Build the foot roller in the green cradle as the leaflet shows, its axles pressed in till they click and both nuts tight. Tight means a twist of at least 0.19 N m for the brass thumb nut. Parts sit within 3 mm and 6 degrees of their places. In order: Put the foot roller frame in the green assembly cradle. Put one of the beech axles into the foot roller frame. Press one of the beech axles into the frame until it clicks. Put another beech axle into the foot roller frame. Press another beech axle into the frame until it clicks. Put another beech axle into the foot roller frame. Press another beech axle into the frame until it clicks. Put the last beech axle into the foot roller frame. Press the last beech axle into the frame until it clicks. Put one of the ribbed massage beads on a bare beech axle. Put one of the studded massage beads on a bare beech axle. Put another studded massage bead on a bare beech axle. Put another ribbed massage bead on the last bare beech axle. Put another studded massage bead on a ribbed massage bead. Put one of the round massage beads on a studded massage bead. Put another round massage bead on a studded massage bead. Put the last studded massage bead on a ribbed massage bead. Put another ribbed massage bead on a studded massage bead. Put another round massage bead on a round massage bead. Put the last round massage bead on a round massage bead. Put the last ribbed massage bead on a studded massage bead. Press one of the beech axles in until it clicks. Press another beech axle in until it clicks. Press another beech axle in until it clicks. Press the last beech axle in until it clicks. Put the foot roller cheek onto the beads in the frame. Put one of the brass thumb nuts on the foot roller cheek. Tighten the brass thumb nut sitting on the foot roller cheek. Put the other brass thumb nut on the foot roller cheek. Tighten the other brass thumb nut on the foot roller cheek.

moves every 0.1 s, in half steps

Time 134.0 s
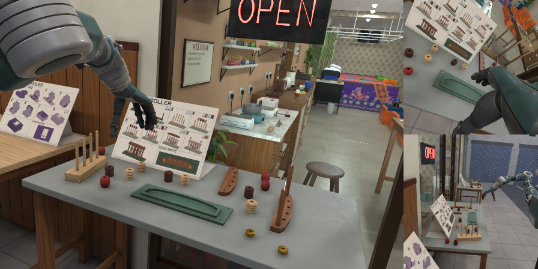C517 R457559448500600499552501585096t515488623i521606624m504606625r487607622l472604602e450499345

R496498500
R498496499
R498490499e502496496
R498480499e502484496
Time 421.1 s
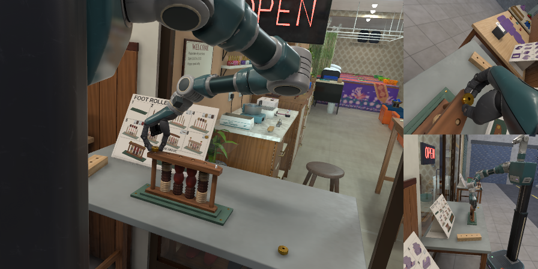C517 R471582480503600499403503523018t514530624i523564625m506563625r490542556l478542551e553509427

R496498494500584500500e515550445
R496498494500584500500e502566445
R497498496501588498500
R497498496501590498500
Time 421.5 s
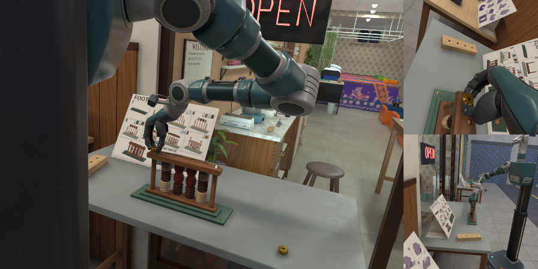C517 R470582479502600497433504574018t514531624i524564625m506563625r490542556l478542551e554520417

R498500499501592498500
R498500499503592499500
R496498498501592498500
R496498498501592498500
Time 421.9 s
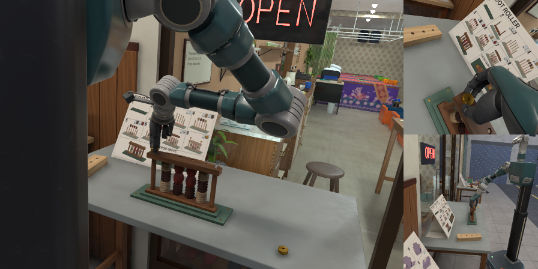C517 R470582480499600496492503600018t515531624i524564625m506563625r490542556l478542551e546532414

R497498501499594497500e422556518
R497500501499592497500e422542529
R497498501500582496500
R496498498500566496500
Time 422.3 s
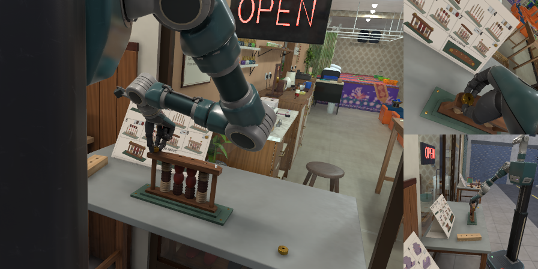C517 R470582480497600497553504585018t515530624i523564625m506563625r490542556l478542551e531542418

R497498496499542497500
hold
R499498497501504498500
R498498499
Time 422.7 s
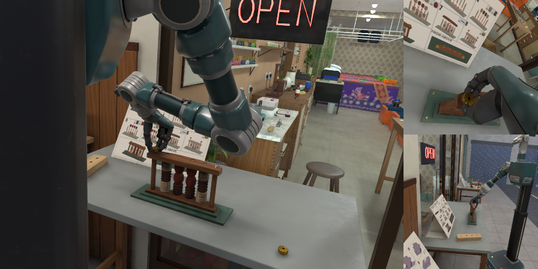C517 R470582480497600497567504574018t515530624i523564625m506563625r490542556l478542551e525545419

hold
Rt502510497m500495498r500501500
Rt501504499i500498499m500498499
R498496499t500499500i500501500m500501500r500499500
R498490499t500499500r500499500
R496484498500498500500t500499500i500502500m500502500e507492508
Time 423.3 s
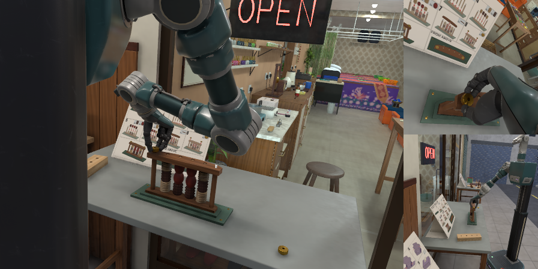C517 R470581480498600498568503574022t514528624i524565625m506564625r490542556l478542551e525545420

R497482496500476500500t500498500i500503500m500502500e529482505
R499484497500448500500t500496500i500505500m500505500e555470495
R499490497500418500500t500491500i500509500m500509500r500498503l501498503e582454486
R497494496500396500500m500508500r500499506l501498506e596438480
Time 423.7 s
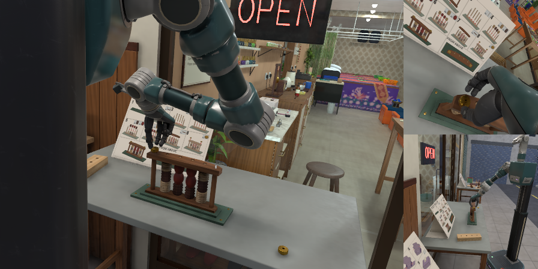C517 R470578480499600497548503588028t514525624i524569625m506568625r490542556l478542551e534539419

R498498495500384500500r500499505l500499504
R498498495502382501500t501498500r500500503l500499502
R497498496501386503500r500500502l500500502
R498496499501392503500r500500502l500500503e551424509
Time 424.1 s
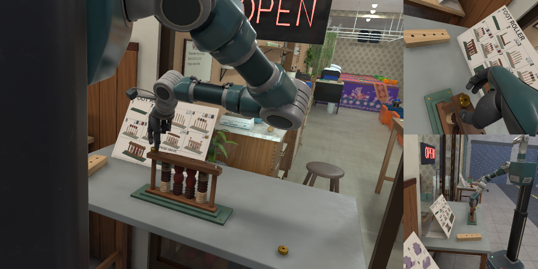C517 R470579480502600497460504592041t515519624i524575625m506575625r490540562l479539556e551525416

R497496501501402503500r500500502e537414529
R498496499501414503500r500500502l500500502e521410543
R498496499501422503500r500500502e508414548
R500498500500424500500
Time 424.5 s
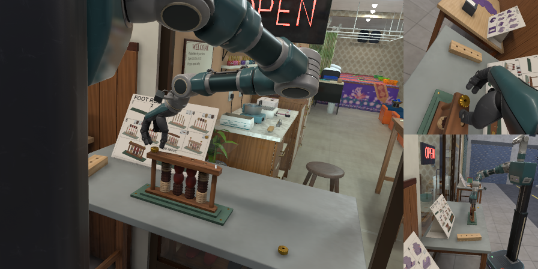C517 R470578480503600499413503549041t515519624i524575625m506575625r490540565l478539559e556508424

R499500502500424500500
R498500499499422502500
R498500499500414500500
R498500499500398500500e447512550
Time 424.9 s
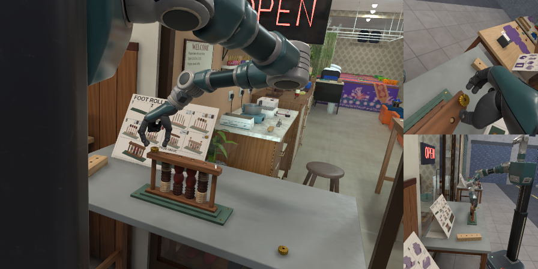C517 R470578480503600500400503503041t515519624i524575625m506575625r490540566l478539559e551506431

R496500498500386500500
R496498498500382500500
R495500497501382498500e416498564
R497500496501382498500
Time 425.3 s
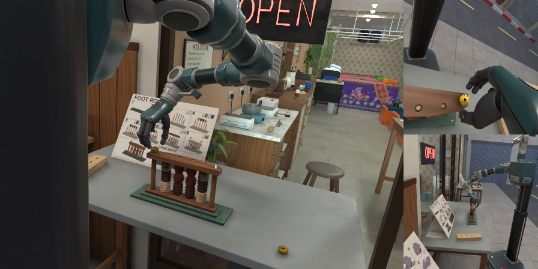C517 R470578480501600502435502424041t515519624i524575625m506575625r490540566l478539559e536508443

R497500496501380498500e416480555
R499500497501380498500
R498500499504380497500e430476540
R499502497504380497500
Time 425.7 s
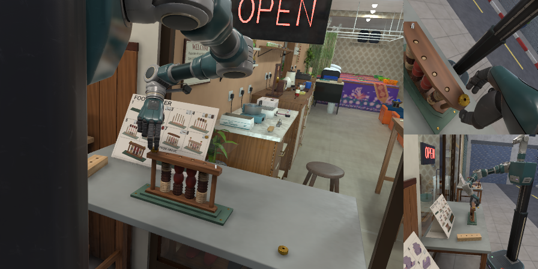C517 R470578480498600502504502400041t515519624i524575625m506575625r490540566l478539559e521504453

R498500499504388497500
R499500497502406496500e471480515
R499500497502434496500
R498498499501466498500
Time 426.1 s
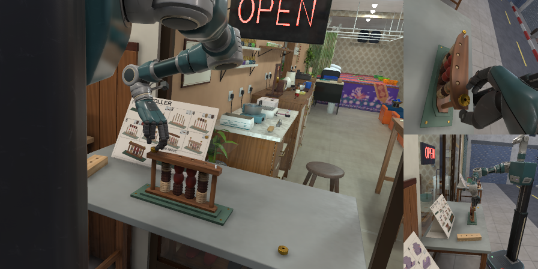C517 R470578480497600502569503428041t515519624i524575625m506575625r490540566l478539559e515500456

R498500499
hold
hold
R499512497t500505500i500496500m501495500
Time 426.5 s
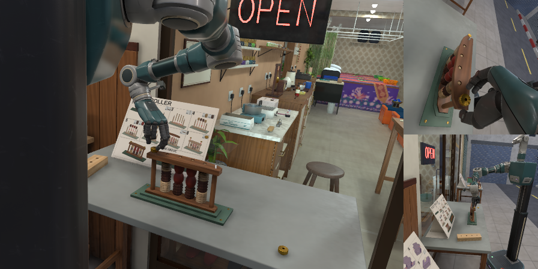C517 R470578481497600502575503434041t515519624i524575625m506575625r490540566l478539559e515500456

R498524499t500510500i500490500m501490500
R498520499t500511500i500489500m500488500
Rt500509500i500491500m500495500
R499500497t500503500i500496500m499500500
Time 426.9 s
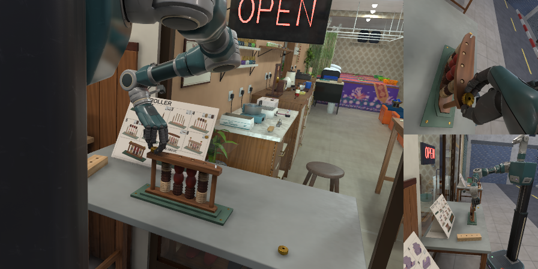C517 R470582481498600502575503434023t515528624i524566625m506566626r490540566l478539559e514502456

Rt500499500i500501500m500498499
Rt500504498i499498499m500495498r500500499l501500499
R498498499500504500500t501510497i499496499m500493498r500500497l501500497
R498498499500524500500t501508498
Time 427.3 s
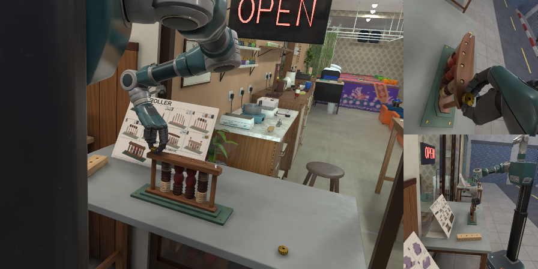C517 R470582481498600502575503434020t515530624i523565625m506565625r490540565l479539558e514502456

R498498499500548500500r500500497
R498498499500570500500r500500497l500500498e512512493
R498498499500586500500l500500498
R498498499500592500500t501508498i499496499m500494498r500500497l500501498
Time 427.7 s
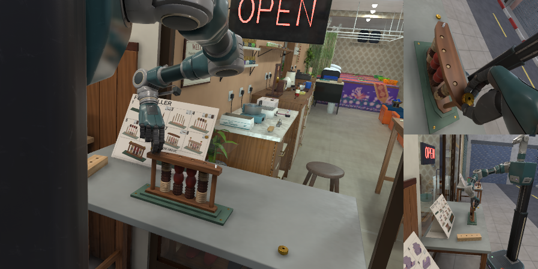C517 R470582481499600503530503405019t515530624i524565625m506565625r490540561l479540555e517504454

R499498497500594500500i499495499m500493498r500500497l501501498
R499498497500594500500t501509498l500501498e550510475
R499498497500594500500r500501498l500501498
R499496497500594500500t501510497m499493497l500500498
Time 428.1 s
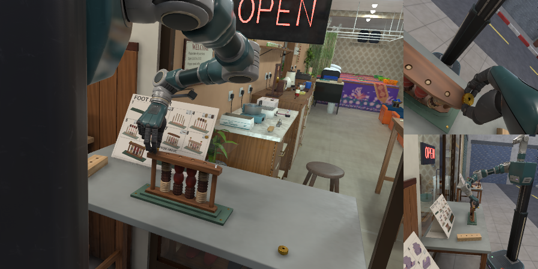C517 R470582481502600503464503407019t515530624i523564625m507564626r491540558l479541552e526507449

R499498497499594502500t501511497i499495498l500501498e569504458
R501496498501594503500t501513496i499493498m500491497r499501499
R499496497500594500500
R500496496500594500500
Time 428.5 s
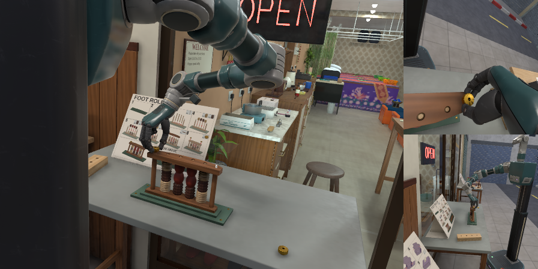C517 R471582481503600501418503442018t515530624i523563625m507564626r490541557l478542551e540508440

R500498496500594500500r500502499e562490450
R500496496502594501500
R498498495500594500500
R499498493499588502500e539498456
